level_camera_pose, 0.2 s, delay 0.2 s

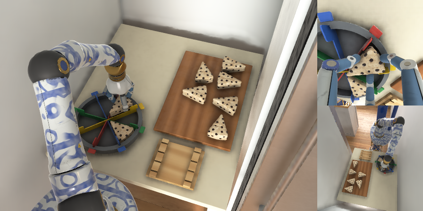R -171 1109 809, 0 100 0, 98 0 -19, 49, tips 0 -33 147, 28 16 146, -28 16 146. Base. Camera 1167, -2 82 58, 100 3 0
R457777452500600500598500481049t500500500i500500500m500500500 B500500500

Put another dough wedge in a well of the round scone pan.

R457781452500600500598500481034t500504499i494497498m506497498
